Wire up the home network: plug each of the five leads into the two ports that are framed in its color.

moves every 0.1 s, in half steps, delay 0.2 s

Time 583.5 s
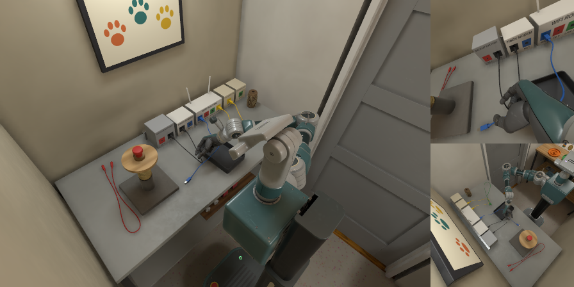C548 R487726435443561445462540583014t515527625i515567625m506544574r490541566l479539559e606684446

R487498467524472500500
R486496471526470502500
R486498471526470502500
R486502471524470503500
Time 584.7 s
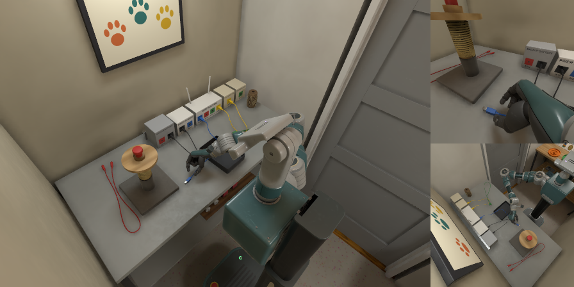C548 R480737419468583455419500559014t515527625i515567625m506544574r490541566l479539559e594689450

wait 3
R500498500
hold
R499500499
hold
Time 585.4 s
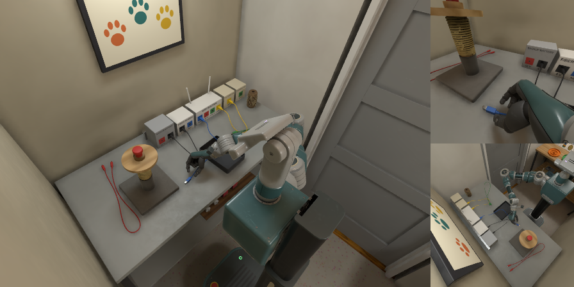C548 R480738420468584456419500559014t515527625i515567625m506544574r490541566l479539559e594690449

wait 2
R498500496
R495502493
R495506490500502500500
R495506490
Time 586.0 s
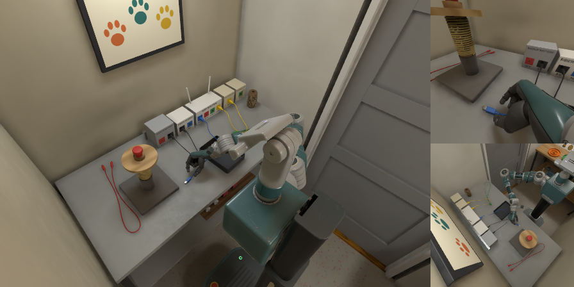C548 R480738420468584456419500559014t515527625i515567625m506544574r490541566l479539559e594690450

R494506489
R492506490
R492506490500502500500
R495506490
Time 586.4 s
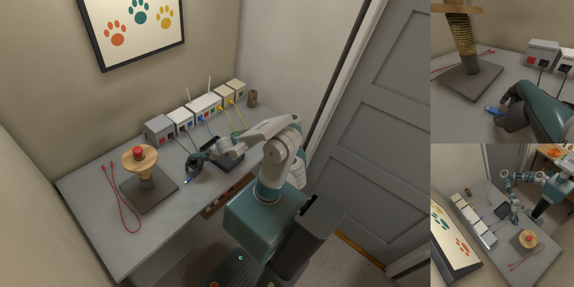C548 R478740418467584456420500560014t515527625i515567625m506544574r490541566l479539559e592692450

R495506490
R497508492
R495510493
R497510494
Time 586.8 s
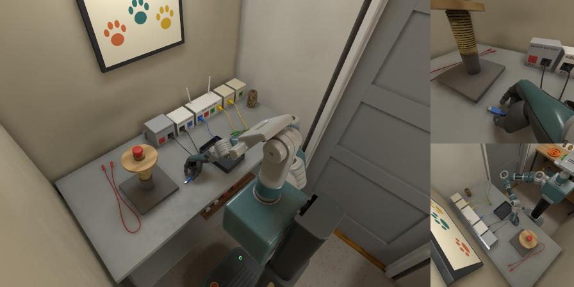C548 R477741417467583456420500560014t515527625i515567625m506544574r490541566l479539559e591693450

R498510493
R498510493
R498508496
R500506497
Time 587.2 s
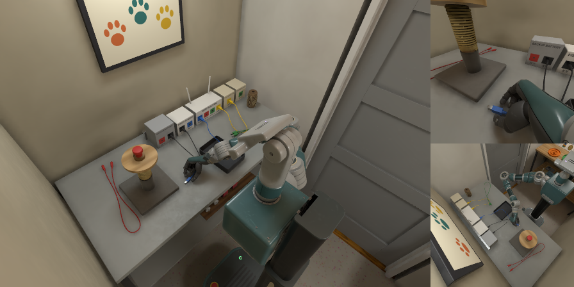C548 R477743416467583456420500560014t515527625i515567625m506544574r490541566l479539559e590695450

R500504497
R500504497
R500500497
hold
hold
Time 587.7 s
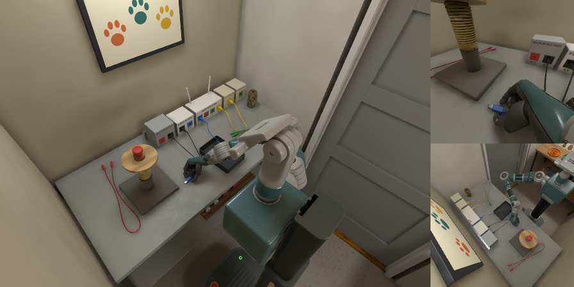C548 R477745416467583456420500560014t516527624i515567625m506544574r490541566l479539559e589696450

hold
Rt499499500
hold
Rt499505500i500496500
hold
Ri500496500
Rt499505500i500496500
Rt499505500i500496500
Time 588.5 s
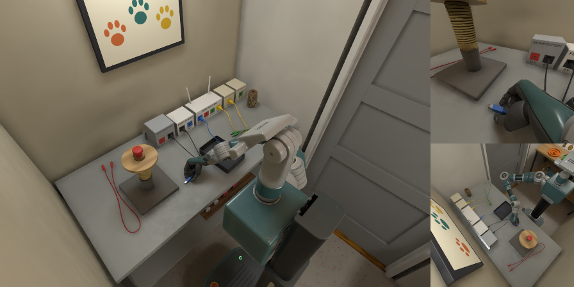C548 R477744416467583456420500560009t516530625i515564625m506544574r490541566l479539559e589696450

Rt499505499i500496500
Rt499506499i500496500
Rt499504499i500495500
Rt500505498i501495498
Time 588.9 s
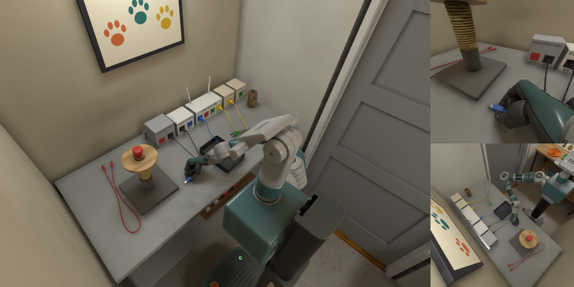C548 R477744416467583456420500560003t516535625i515560625m506544574r490541566l479539559e590696450

Rt501514495i503487495m500500497r500500498l500501498
Rt502523491i504479491r500500497l501500497
R500498497t501517494i502485494m500500497l501501497
Rt500510497i500491497m500500497r500500497l501501497
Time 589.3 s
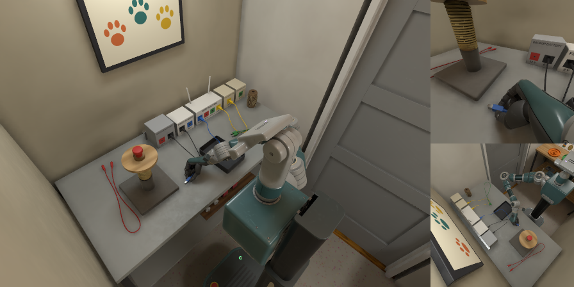C548 R477745416467584456420500560000t516536624i517558625m506544573r490541565l478539558e589696450

Ri500490497m500500497r500500497
Rm500500497l500500498
Rm500500497r500500497l500500498
hold
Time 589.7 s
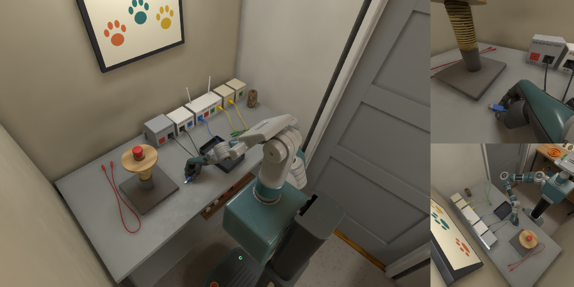C548 R477744416467584456420500560000t515536624i516559625m507544569r490541561l479540555e590696450

R501486499500502500500t502516495i503484494m500500497r500501497l500501498
R500460503499504499500t502519493i503482492m500500497l500501498
R502438515494508497500i503481492m500500497
R502428534486516495500t502519493m500501497r499501499l500501499
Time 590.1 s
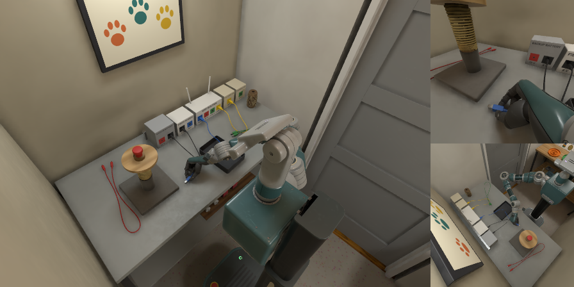C548 R477742416467583456421500561000t515537624i516559625m507544566r490541558l479541553e590695450

R502436548478524494500
R501454555476528494500
R500472559474528496500
R502482561474528496500
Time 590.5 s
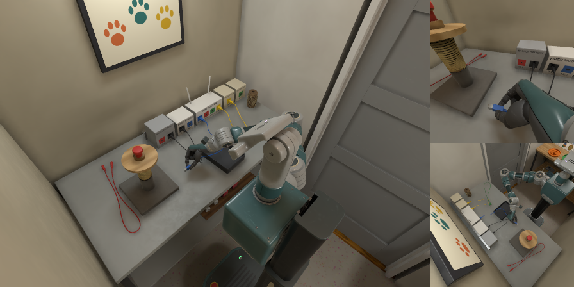C548 R477729424463579451430511571000t515537624i516558625m507545563r490542557l478542551e592688451

R503488559474528496500
R504490561474528496500
R504492561474528496500
R506494562474526493500
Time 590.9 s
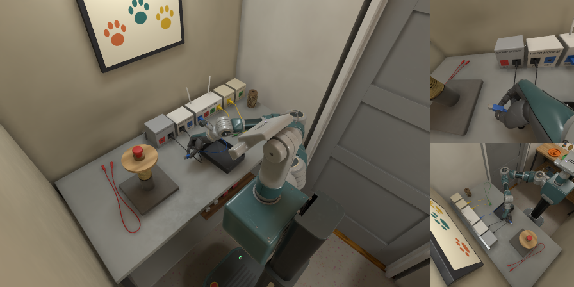C548 R477725437454570445447527580000t515537624i516558625m507545563r490542557l478542551e595686450

R506496562473526494500
R506496562473526494500
R507498561473524494500
R509498559470524494500e499494501
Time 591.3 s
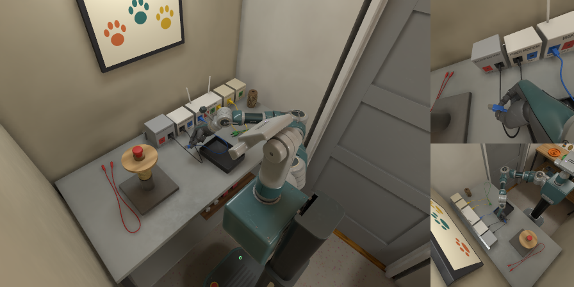C548 R478723451446561442464546582000t515537624i516558625m507545563r490542557l478542551e596685450

R510500560470524494500
R510500563470522497500
R510502560470522497500
R510502558470524497500
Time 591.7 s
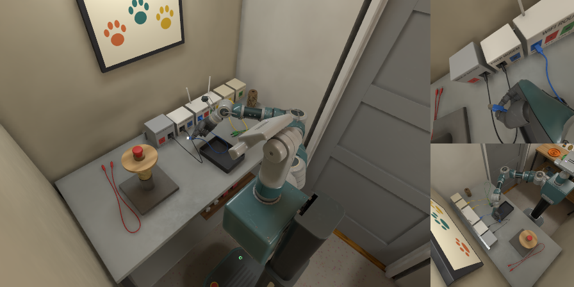C548 R480723465437550440481564574000t515537624i516558625m507545563r490542557l478542551e595684450

R510502552469524499500
R510502549470524500500
R509504546470524500500
R509504541470524500500
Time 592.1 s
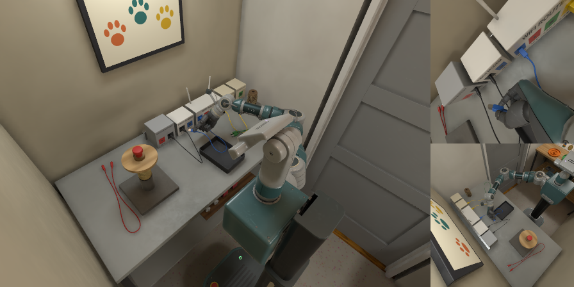C548 R482723476429539442492578562000t515537624i516558625m507545563r490542557l478542551e592686451

R510504533472526501500
R510504528472526501500
R510506522472526501500
R508508515473526503500
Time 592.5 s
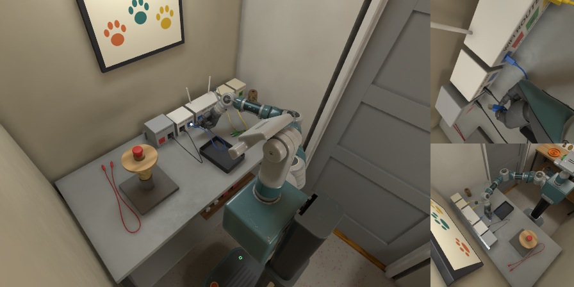C548 R484724487417525450502591542000t515537624i516558625m507545563r490542557l478542551e591687451

R507508507473528503500
R507510501475528504500
R506520500473528506500
R503532503475528507500
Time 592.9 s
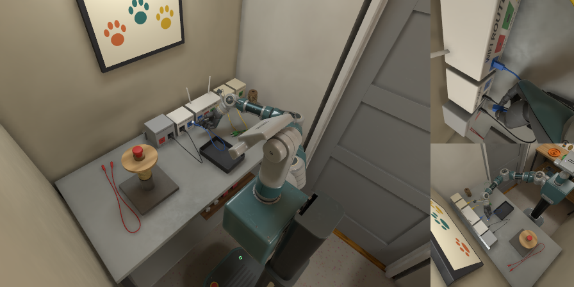C548 R485725491409515462506597524000t515537624i516558625m507545563r490542557l478542551e592688450

R497542506479522508500
R493548507486514506500
R493540505493508502500
R497522500t503521492i504480492r500501499
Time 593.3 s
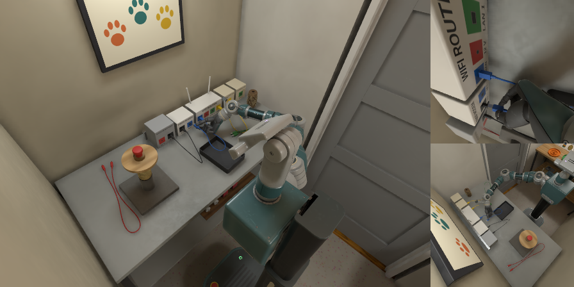C548 R485733493402504480503600504000t515537624i516558625m507545563r490542557l478542551e595692449

Rt503525489i505476489
Rt503529487i505472487
Rt504532484i504469483
Rt505536481i507466480
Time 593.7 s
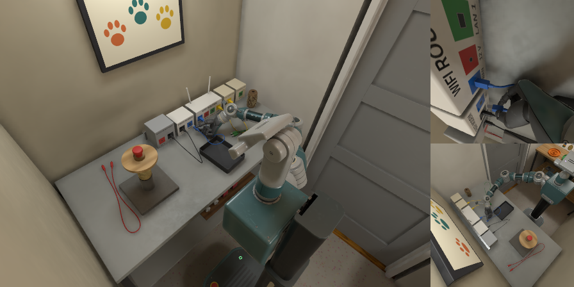C548 R484737494402504482503600503000t515537624i517558625m507545563r490543556l478542551e593694449

Rt507539478i508463477
hold
R498500496497500500500t507539478
R492500500491502498500
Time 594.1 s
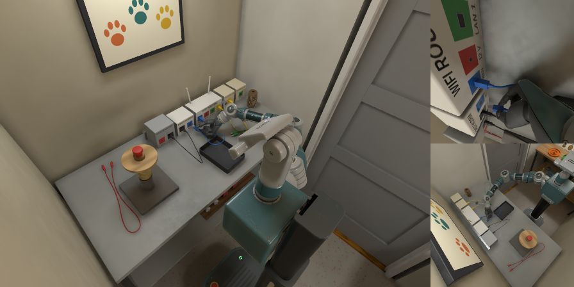C548 R484737494402504482503600503000t514538624i516558625m507545562r490543556l478542551e593694449

R486498506487504494500
R485498508484504491500
R485498508487502494500t507538479i508463478e468494509
R489498506493502496500t505531485i506470484m500500499r500501499l500500499
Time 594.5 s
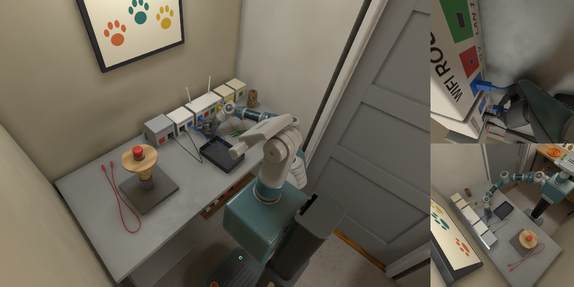C548 R483737495402505483506600497000t514538624i516558625m507545562r490543556l478542551e590694450

R493496505t504523491i504477490r500501498
R494498503t503519493i503481493r500501499
R493496505
R493496505m500500501
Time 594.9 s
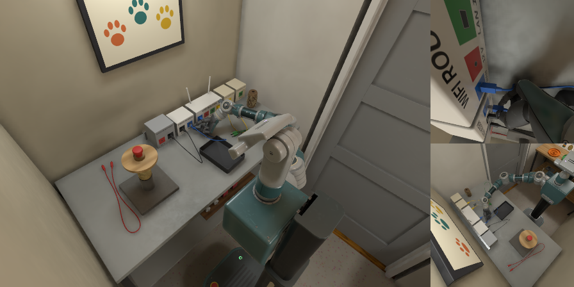C548 R480737497402508484509599490000t514537624i517558625m507545562r490544555l478542550e586693451

R494496503
Rt505523491i505476490r500500501
Rt505527488i505472487l501500501
Rt506531485i506469484
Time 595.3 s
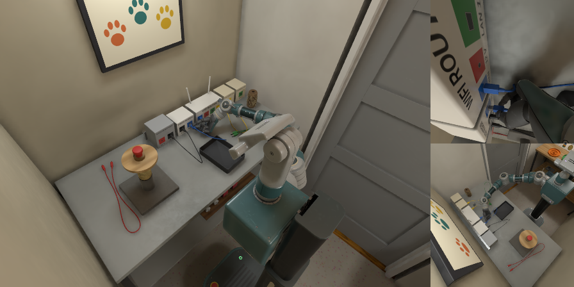C548 R480737498402508484509599490000t512537624i516559626m507545562r490544555l478542550e584693451

Rt507534483i507466481
R497496497t508539478i508461476
R503498494
R507498493501502501500
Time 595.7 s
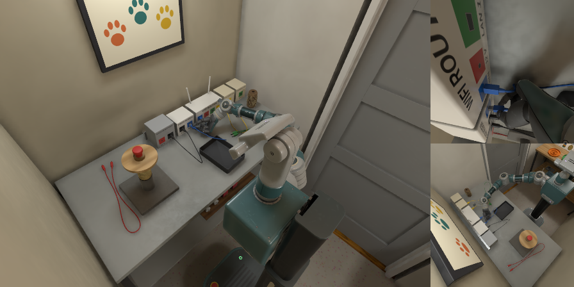C548 R480737498402508484510599490000t512538624i516558626m507545562r490544556l478542551e584693451

R510498492499506499500t508534483i507465481r500500499
R505496494497510497500t508527489i505472487m500500499l500500499
R501498499t508519494i503480492r500500498
R497498500r500500499
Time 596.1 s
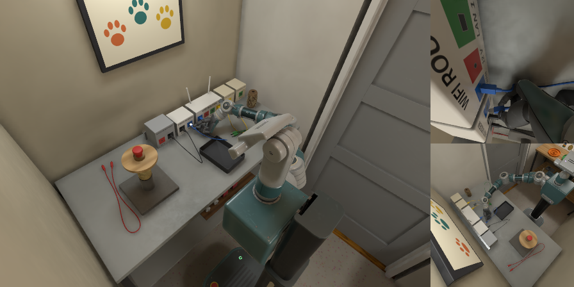C548 R481737497401508487510599489000t508539623i516558625m507545562r490544556l478542551e586693451

R494498503t508520493
R494498503
R494498503
R494498503t507522491i503478491m500500501r500500501l500500501
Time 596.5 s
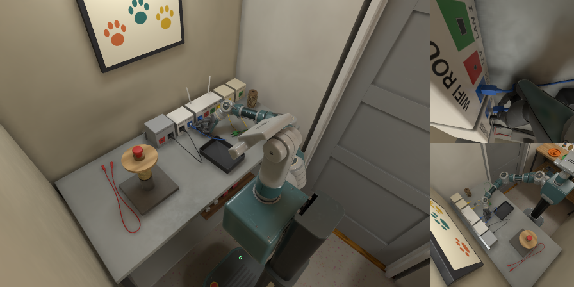C548 R480737498401509489510599489000t510537624i516558626m507545562r490544555l478542550e586693451

Rt508526489i504474488
Rt509529487i502470485
Rt511529486i497471484
Rt514523491i500475487
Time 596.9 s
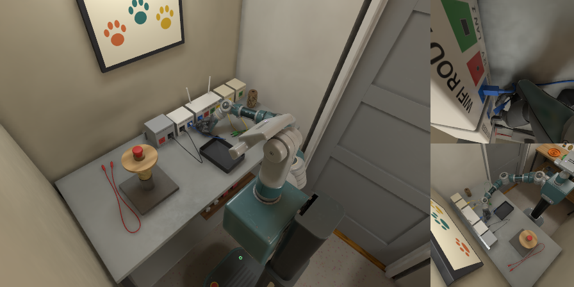C548 R480737499401509489510599489000t507542622i525555625m507545562r490544556l478542551e585693451

Rt516514496i501485493m500500499r500500499
R500498497
Rt509505499m500499500
Rt508508497i501499500
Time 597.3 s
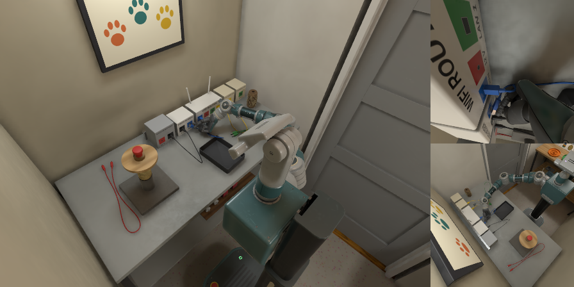C548 R479737499401508489510599489000t508555618i520535616m507546562r490544556l478542551e585693451

Rt507509496i501497499
R500496497t505478506i495527509m500498509r500497508l501498506
Rt506472506i492539508
R503486494501498499500i492544507
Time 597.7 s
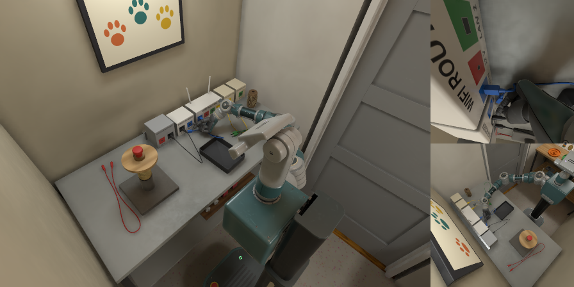C548 R479737499401508489510599489000t509555618i520536617m507546562r490544555l478542551e585693451

R508466491506496497500t507479505i493541503
R515448486511492494500i496520498m499500502r500500502l500500502
R522442482519486491500i499503500m499500503r500500502
R524448479524480489500i502486501r500500502
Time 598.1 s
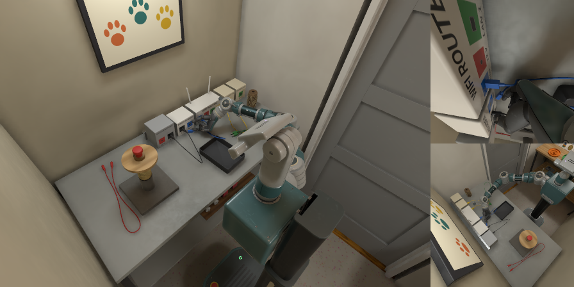C548 R480733498401510488511599491021t515528624i513583625m507544571r490541563l478540557e586691451

R524460479526478489500i502481501r500500502l500500501
R523470480529478489500i502485500
R522476482529478489500i501492500m500500501
R520478483528478490500l501499501
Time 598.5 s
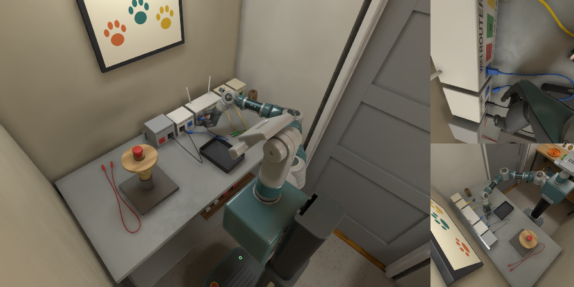C548 R486723494405521477519598511017t515526624i514573626m506544574r490540566l478540559e591685451

R518480484529478491500i500498500
R515484484528476490500
R512486484528476490500
R511488485528478490500
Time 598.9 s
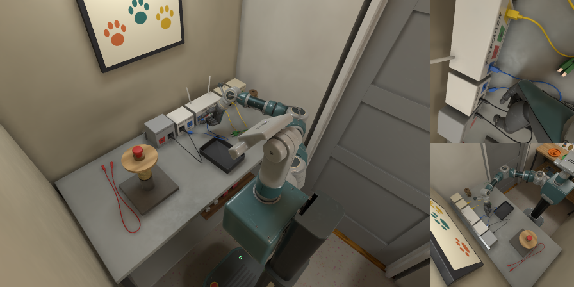C548 R490720491412534467523591535014t515527624i515568626m506544574r490540566l479539560e595682451

R506488487528478490500
R504490487526476489500
R499492489526476489500
R497492492526478489500
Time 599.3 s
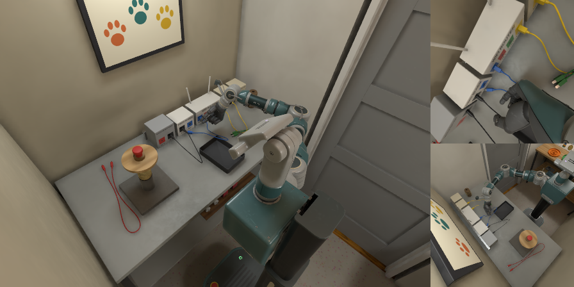C548 R492718488421548461521580556014t515527624i515567626m506544574r490540566l479539560e596679450

R492494490526478489500
R490498491526478489500
R488498492528478487500
R488498495528478487500
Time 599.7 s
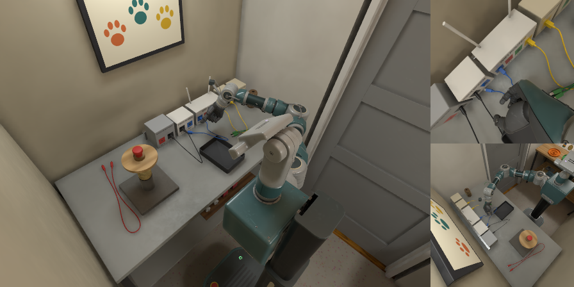C548 R492717487433562459517566573014t515527624i515567626m506544574r490540566l479539560e595678451

R489500498528478490500e489492503
R489502498528478493500e492490503
R489502501529478494500
R490502502528478496500
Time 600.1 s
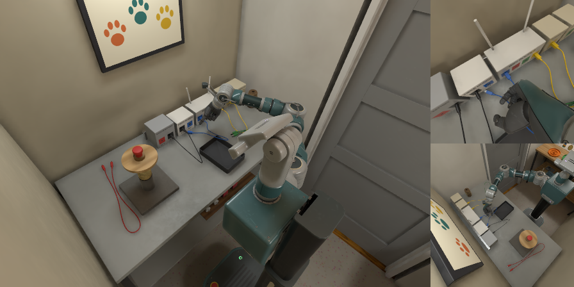C548 R490718487445575463508549587014t515527624i515567626m506544574r490540566l479539560e591677452

R490502505528478499500
R492506506530476500500
R493508510530476500500
R494508513528478501500
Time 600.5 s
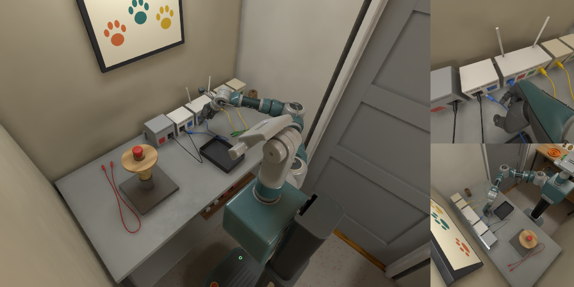C548 R488719488453583471493530595014t515527624i515567626m506544574r490540566l479539560e591676452

R494512513527478506500
R493520510526478507500
R495532509522480506500
R496530507516486503500
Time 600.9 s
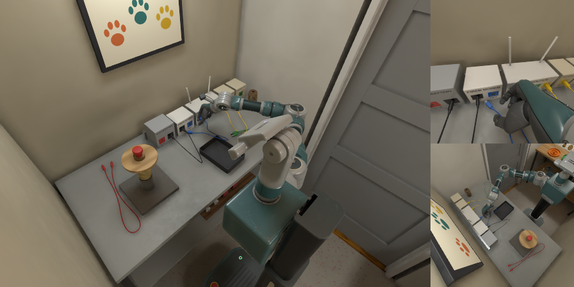C548 R487721491456588479478512597014t515527624i515567626m506544574r490540566l479539560e593678452

hold
R501502499
hold
hold
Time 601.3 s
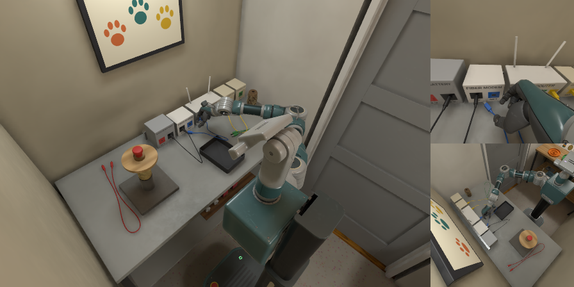C548 R486727494456588485468500595014t515527624i515567626m506544574r490540566l479539560e594680451

R491508498500514503500t500502500i500496499
R484514497500528506500t501510498i502488497m500500498r500500498l500500498
R483516495500536508500t500503499i500495499m501500500r500500499l500500499
R486514495500538508500t500499500i500502500m500500501r499500500l500500501
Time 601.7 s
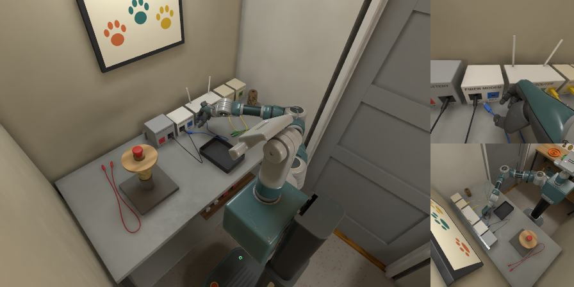C548 R485728494454588488474500597012t515527624i515565625m506544574r490540566l479539560e594681451

R488516495500540508500m500500501r500500501l500500501
R490516493500538508500i499504501
R491518495499538507500
R491520495499538507500
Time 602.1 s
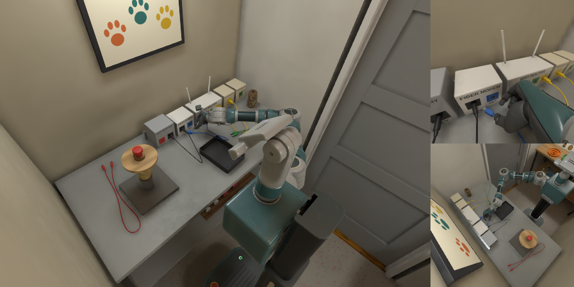C548 R482731494448585500498499600009t515529624i516564625m506544574r490540566l479539560e589684452

R493526496500532506500
R494528495500522503500
R498518496500512503500
R500506497
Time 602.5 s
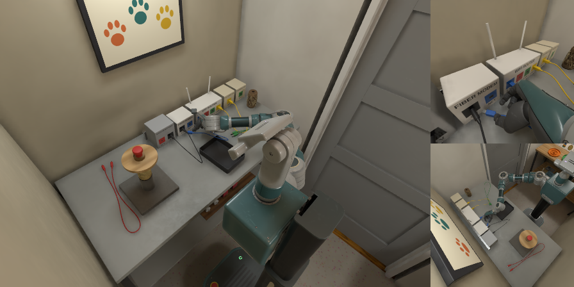C548 R480737494445582515526500596011t515528624i515565625m506544574r490540566l479539560e582689453

hold
hold
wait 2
R499500499
R496504499
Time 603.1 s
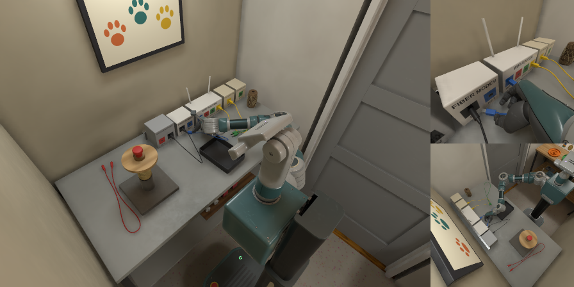C548 R480738494445582517530500596011t515528624i515565625m506544574r490540566l479539560e581690453

R491506498
R490506499
R490506499
R492506500
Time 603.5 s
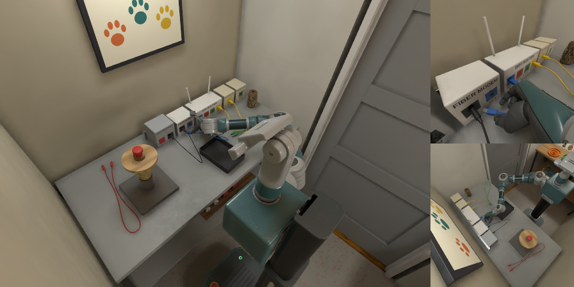C548 R479739494445582517529500596011t515528624i515565625m506544574r490540566l479539560e580691453

R492506500
R491506498
R491504498
R492506500500502500500
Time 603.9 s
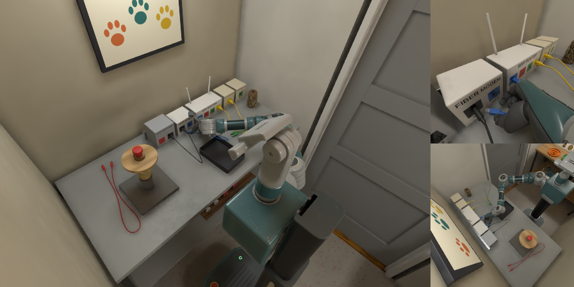C548 R477741495445582517529500596011t515528624i515565625m506544574r490540566l479539560e578692453

R494508500
R496510499
R496508496
R496508496
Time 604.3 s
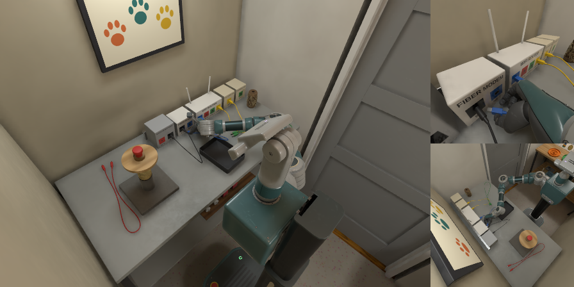C548 R475743495445582517530500595011t515528624i515565625m506544574r490540566l479539560e575693453

R497508497
R499506499
R501504499
R500498497
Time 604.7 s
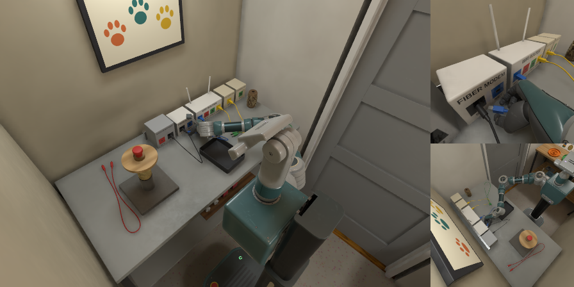C548 R475745495445582517530500595011t515528624i515565625m506544574r490540566l479539560e574694453

hold
Ri500501500
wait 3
Rt500504500i500496500
R501498499
Rt500504500i500496500
